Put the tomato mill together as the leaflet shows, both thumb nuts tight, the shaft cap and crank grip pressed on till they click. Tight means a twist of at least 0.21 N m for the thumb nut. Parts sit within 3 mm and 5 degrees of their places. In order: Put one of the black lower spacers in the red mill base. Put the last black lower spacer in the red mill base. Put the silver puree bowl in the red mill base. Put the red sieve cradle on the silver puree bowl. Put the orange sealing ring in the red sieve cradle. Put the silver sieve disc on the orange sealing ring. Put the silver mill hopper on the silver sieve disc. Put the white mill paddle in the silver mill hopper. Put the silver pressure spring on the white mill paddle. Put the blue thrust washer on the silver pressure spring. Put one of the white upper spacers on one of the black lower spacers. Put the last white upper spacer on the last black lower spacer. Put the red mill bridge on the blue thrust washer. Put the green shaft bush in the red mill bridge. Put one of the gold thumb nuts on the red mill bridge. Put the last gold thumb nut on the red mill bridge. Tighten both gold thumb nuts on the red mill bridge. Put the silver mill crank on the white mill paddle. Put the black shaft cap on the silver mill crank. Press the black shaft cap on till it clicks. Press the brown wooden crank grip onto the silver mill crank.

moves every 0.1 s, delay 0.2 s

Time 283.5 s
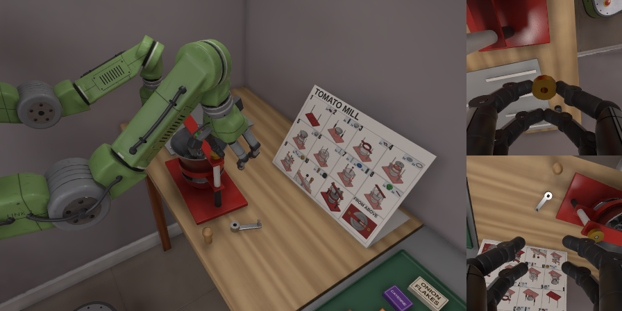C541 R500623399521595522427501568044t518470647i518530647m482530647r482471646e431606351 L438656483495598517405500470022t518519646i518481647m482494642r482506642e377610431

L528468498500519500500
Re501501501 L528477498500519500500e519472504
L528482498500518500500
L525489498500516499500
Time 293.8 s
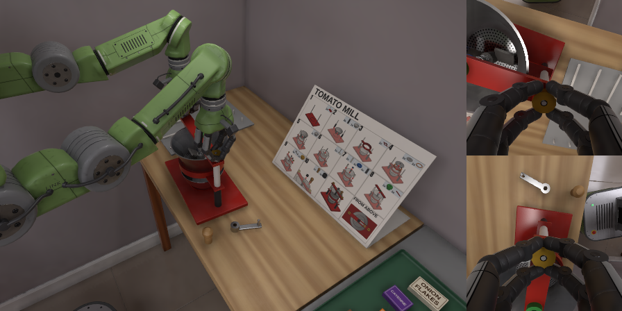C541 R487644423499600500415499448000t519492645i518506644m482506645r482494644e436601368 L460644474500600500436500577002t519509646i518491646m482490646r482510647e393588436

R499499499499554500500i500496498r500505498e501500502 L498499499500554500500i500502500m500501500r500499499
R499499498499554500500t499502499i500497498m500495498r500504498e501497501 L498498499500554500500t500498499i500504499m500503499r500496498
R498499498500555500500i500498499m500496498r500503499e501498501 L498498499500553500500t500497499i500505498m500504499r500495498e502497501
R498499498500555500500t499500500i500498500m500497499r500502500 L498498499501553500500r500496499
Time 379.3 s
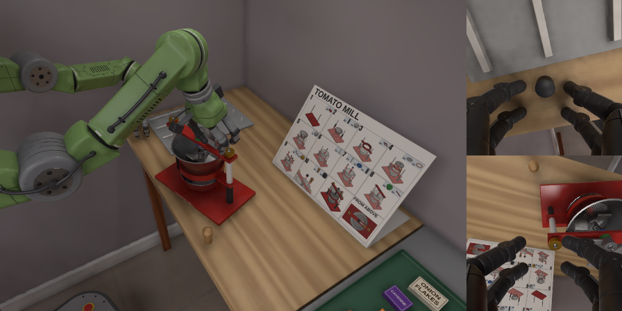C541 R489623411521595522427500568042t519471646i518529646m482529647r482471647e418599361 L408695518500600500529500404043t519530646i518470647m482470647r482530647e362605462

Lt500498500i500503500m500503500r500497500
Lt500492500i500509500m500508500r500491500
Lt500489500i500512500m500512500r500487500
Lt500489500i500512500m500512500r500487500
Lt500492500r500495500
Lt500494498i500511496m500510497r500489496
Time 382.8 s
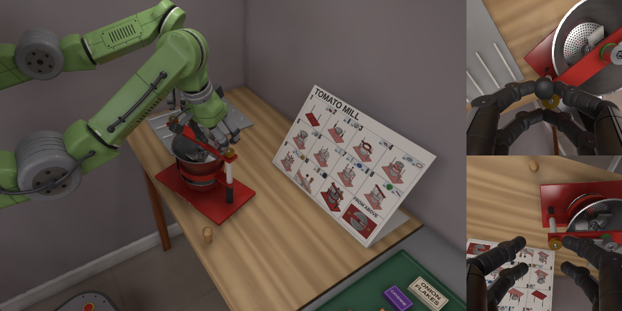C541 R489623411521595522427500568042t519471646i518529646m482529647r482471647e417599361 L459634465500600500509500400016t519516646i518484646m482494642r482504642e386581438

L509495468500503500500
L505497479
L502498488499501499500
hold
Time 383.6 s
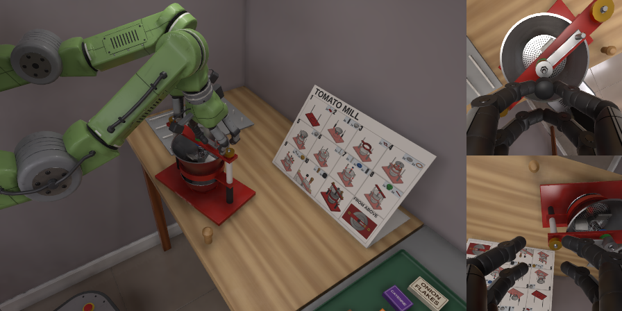C541 R489623411521595522427500568042t519471646i518529646m482529647r482471647e417599361 L466631445500600500504500400016t519516646i518484646m482494642r482504642e391579429

hold
L497499501
hold
hold
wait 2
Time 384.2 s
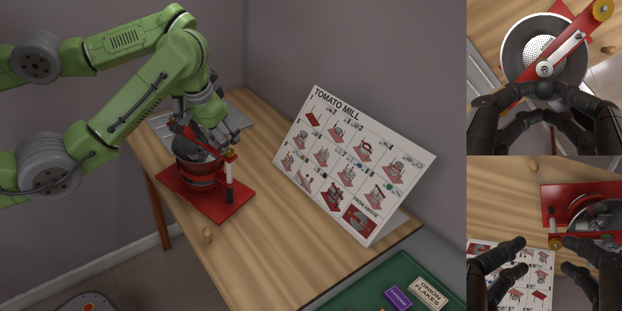C541 R490623411521595522427500568042t519471646i518529646m482529647r482471647e417599361 L466631445500600500504500400016t519516646i518484646m482494642r482504642e391579429

L501501500
L505502500
L507504500
L505505500
L503506500499500499500
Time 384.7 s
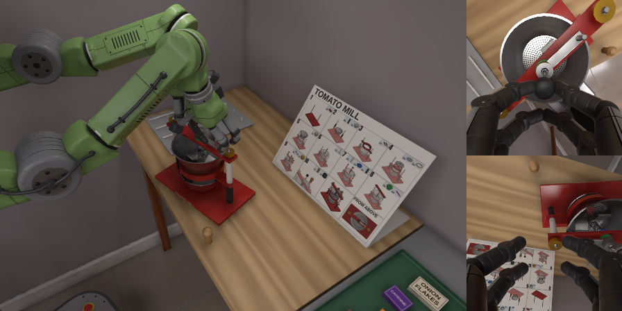C541 R489623411521595522427500568042t519471646i518529646m482529647r482471647e417599361 L467632445500600500503500400016t519516646i518484646m482494642r482504642e392579429

L501505500
L499505501
L498504500
L498503500
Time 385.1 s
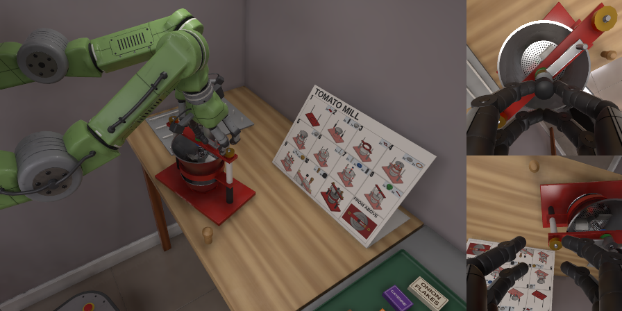C541 R490623411521595522427500568042t519471646i518529646m482529647r482471647e417599361 L470635445500600499504499400016t519516646i518484646m482494642r482504642e394579429

L498502500
L498503500
L498503500
L498501500
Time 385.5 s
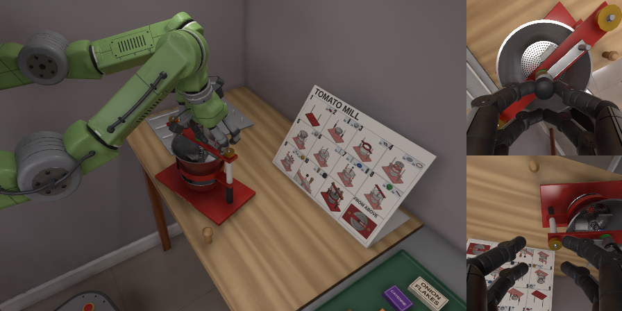C541 R489623411521595522427500568042t519471646i518529646m482529647r482471647e417599361 L470636445500600499504499400016t519516646i518484646m482494642r482504642e394580430

hold
hold
Lt500486494i501521492m500514493r500486493
Lt500499500i500501500m500501500r500499500
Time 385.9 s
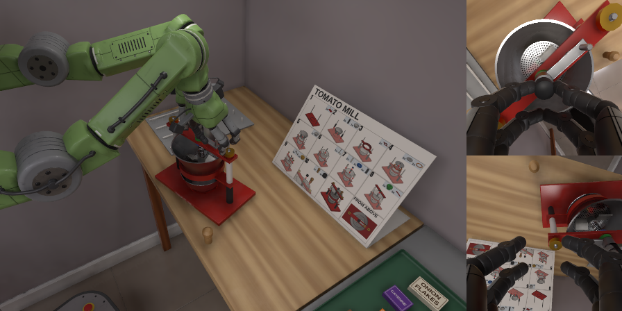C541 R490623411521595522427500568042t519471646i518529646m482529647r482471647e417599361 L470637445500600499504499400016t519516646i518484646m482494642r482504642e394581430

Lt500501500i500499500m500499500r500501500
Lt500501500m500499500r500501500
Lt500501499i500499499m500499499r500501499
Lt500502499i500499499m500498499r500502499
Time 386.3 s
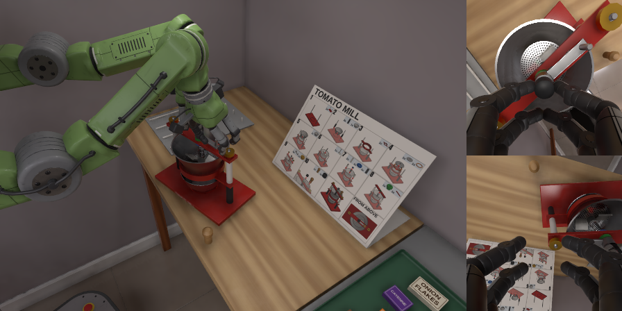C541 R490623411521595522427500568042t519471646i518529646m482529647r482471647e417599361 L470637445501600499504499400020t519518646i518481647m482492643r482506643e394581430

Lt500508500i500492500m500488502r500514502
Lt500509500m500486503r500516503
Lt500505501i500495501m500487503r500514504
Lt500500501m500492502r500509503
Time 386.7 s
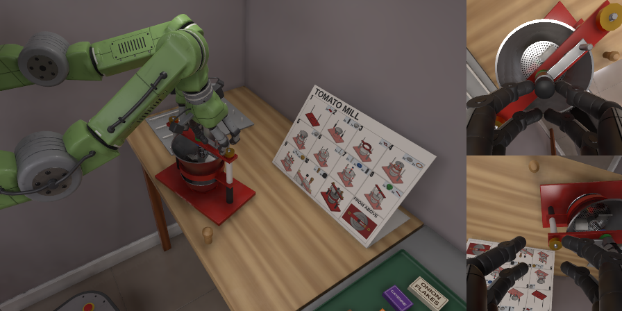C541 R490623411521595522427500568042t519471646i518529646m482529647r482471647e417599361 L470637445501600499504499400027t519522646i518479646m482489643r482510642e394581430

L498495500
L497488500501500500500m500497501
L497483500
L496483499
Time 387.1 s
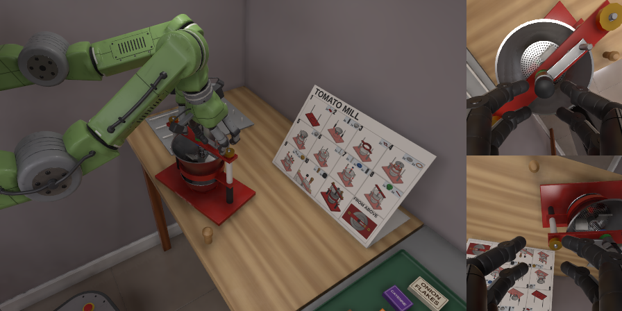C541 R490623411521595522427500568042t519471646i518529646m482529647r482471647e417599361 L470637445500600499504499400036t519526647i518474647m482476646r482525647e394581430

L497487499r500501500
L497494499500500501500
hold
hold
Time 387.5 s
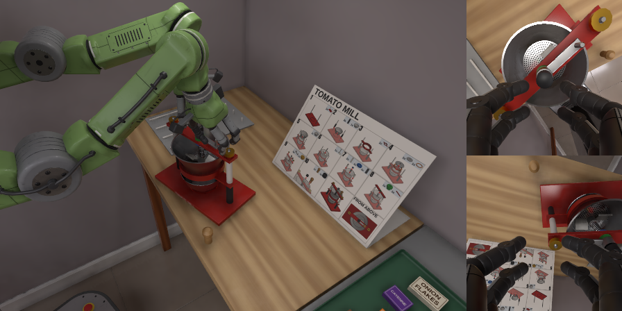C541 R489623411521595522427500568042t519471646i518529646m482529647r482471647e417599361 L469631445501600500504500400036t519526647i518474647m482474647r482525647e394577429

hold
Lt500495500i500505500m500505500r500494500
L498500500
Lt500494500i500506500m500505500r500494500
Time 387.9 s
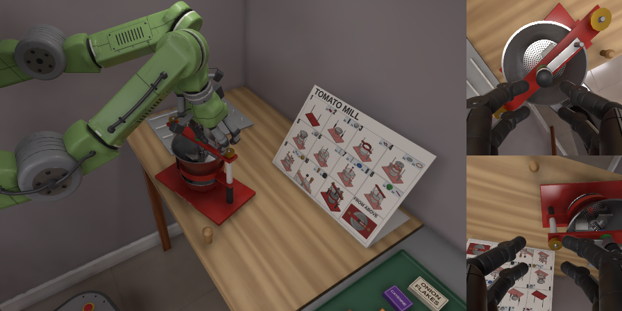C541 R490623411521595522427500568042t519471646i518529646m482529647r482471647e417599361 L469630445500600500504500400035t519525647i518474647m482474647r482526647e394577429

Lt500495500i500506500m500505500r500494500
Lt500495500i500506500m500505500r500494500
Lt500495500i500506500m500505500r500494500
Lt500495500i500506500m500505500r500494500
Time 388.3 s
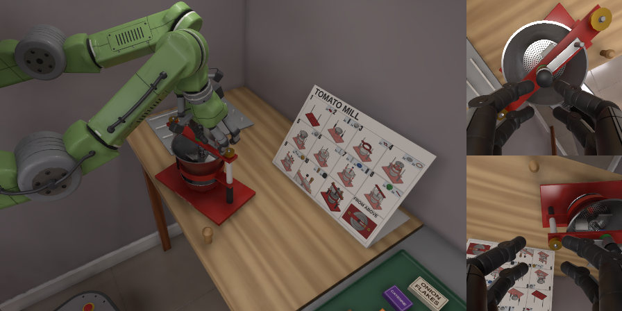C541 R490623411521595522427500568042t519471646i518529646m482529647r482471647e417599361 L469631445500600500504500400020t519518647i518481647m482481647r482518647e394577429

Lt500495500i500506500m500505500r500494500
Lt500495500i500506500m500505500r500494500
Lt499495500i500506500m500505500r500494500
Lt499495500i500506500m500505500r500494500
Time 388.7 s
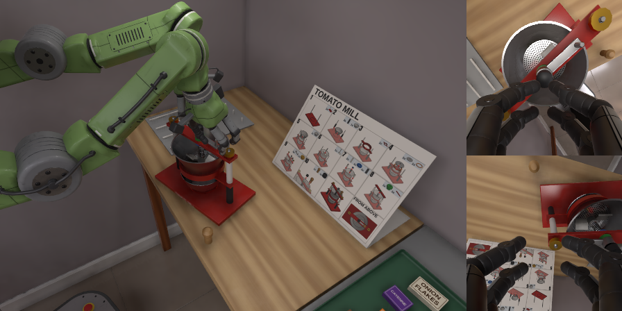C541 R490623411521595522427500568042t519471646i518529646m482529647r482471647e417599361 L469631445500600500504500400007t519511647i518488647m482487647r482511647e394577429

Lt500495500i500505500m500505500
Lm500506500
L498500500t500495498i500508497m500507498r500493497
L498502500t500489495i500517492m500515493r500484492
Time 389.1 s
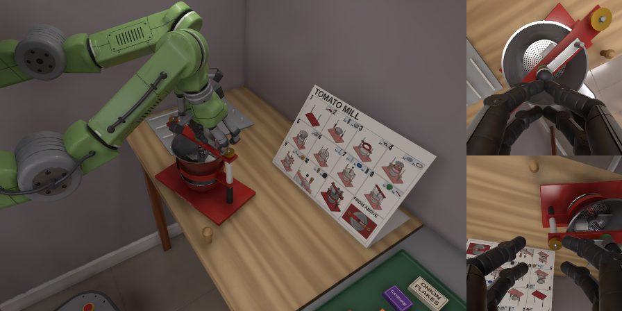C541 R490623411521595522427500568042t519471646i518529646m482529647r482471647e417599361 L469631445500600500504500400000t518506647i518493648m482492647r482506648e394577429

L497503500t500484491i500523487m500521488r500478487
L497504500t500478487i500532480m500530481r500470480
L498505500t500476486i500534477m500532479r500467478
L498505499t500474483i500538472m500536474r500464473
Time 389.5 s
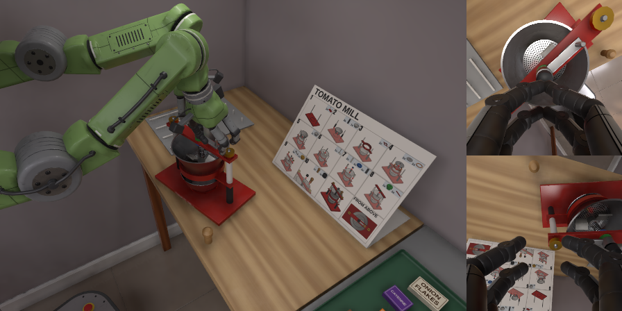C541 R490623411521595522427500568042t519471646i518529646m482529647r482471647e417599361 L469632445500600500504500400000t518505647i518494647m482494647r482504647e394577429

L498505499t500475484i500537474m500535476r500465475
L498505499t500475484
L498507499t500474483i500538472m500536474r500463473
L498509499
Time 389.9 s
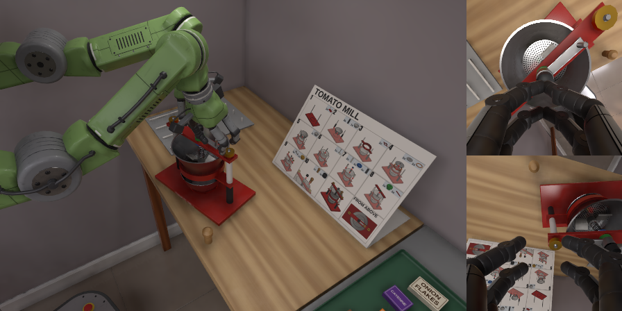C541 R489623411521595522427500568042t519471646i518529646m482529647r482471647e417599361 L469633445500600500504500400000t518504646i518495647m482494646r482504646e394579429

L498509500
L498510500500500501500
hold
L498509499
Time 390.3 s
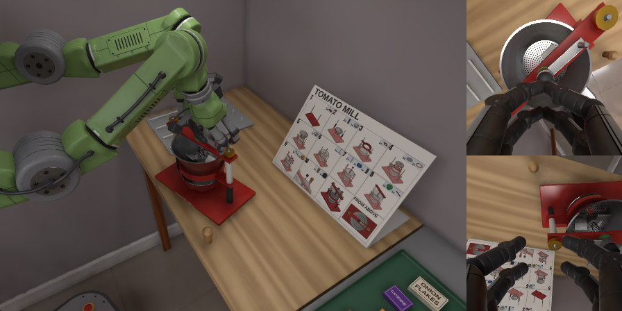C541 R489623411521595522427500568042t519471646i518529646m482529647r482471647e418599361 L469634445501600500504500400000t518504646i518495646m482494646r482504646e394579429

L498507499
L498505499
L498503499
L498502499
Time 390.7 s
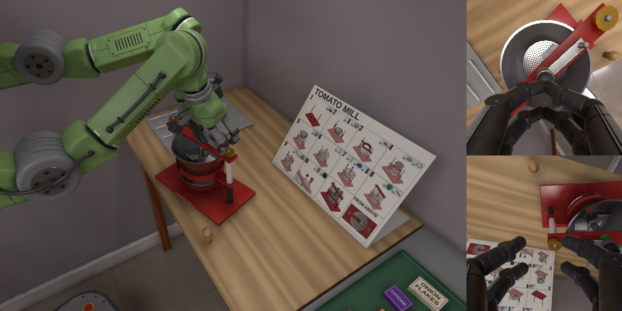C541 R489623411521595522427500568042t519471646i518529646m482529647r482471647e418599361 L469634445501600500504500400000t518504646i518495646m482494646r482504646e394579429

hold
hold
R497506498500495500500t500498500i500502500m500502500r500498500 L495491501500498501500i500537473r500464473
R496513496499489500500 L492481503500496501500t500485490i500525483m500524484r500477484
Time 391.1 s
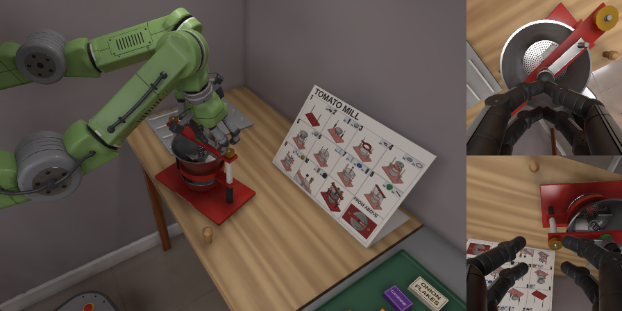C541 R490623411521595522427500568042t519471646i518529646m482529647r482471647e418599361 L469634446500600500504500400000t518504646i518495646m482494646r482504646e394579429

R495518494499484501500m500502500 L490481506499490501500t500508498i500498496m500498497r500504497
R493519493499481501500 L487489507499484501500t500518500i500478500m500478500r500524500
R493521493498481500500 L486495509500481502500t500524501i500475501m500476501r500525501
R493522493498481500500 L485497510499481502500t500518502m500480502
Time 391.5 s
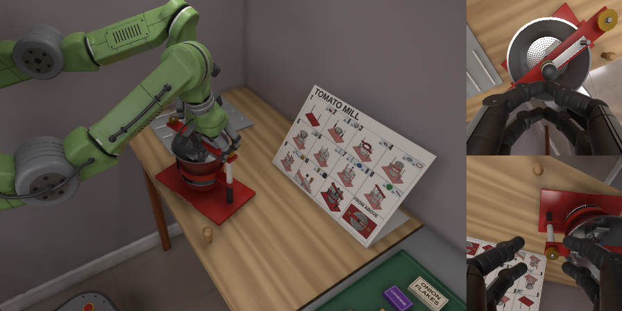C541 R488629409516596525416500554045t519469646i518530646m482530647r482470647e417600359 L467628447499600500514500401000t518508645i518494644m482493644r482506644e393577430

R494522493498481501500 L484499510499481502500
R494522493498481501500 L484499511500481502500
R494521494499481500500 L485499511500481502500
R494521493499481500500 L485499510499481501500
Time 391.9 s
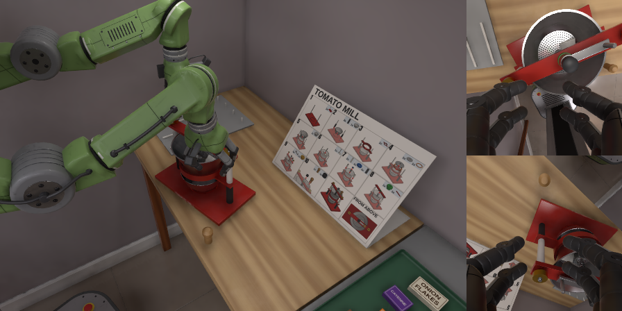C541 R486639406508596525404500528045t519469646i518531646m482531647r482469647e415602357 L461627451497600498542500409043t518529647i518471646m482471646r482529646e389578432

R494522493498481500500 L484499510499481501500
R494521494498481500500 L484499510499482502500
R494521494498481500500 L484499511499481502500
R494521493498481500500 L485498511499481501500
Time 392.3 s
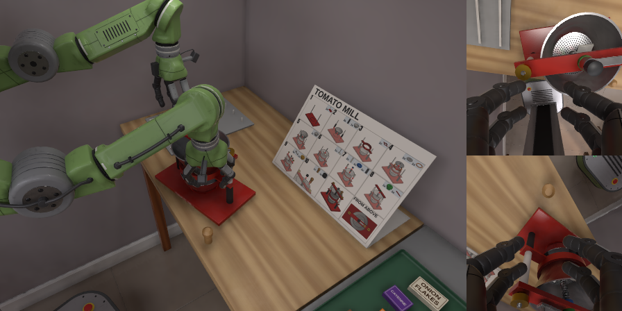C541 R484649403500597524400500500045t519469646i518531646m482531647r482469647e415604356 L455627456496600497565500424044t518530647i518470646m482470646r482530646e386581434

R494522493498481499500 L485499510499481501500
R494521493499481499500 L485499510498481501500e491499506
R493521494499481499500 L484499510498481501500
R493521494498481499500 L484498511499482501500
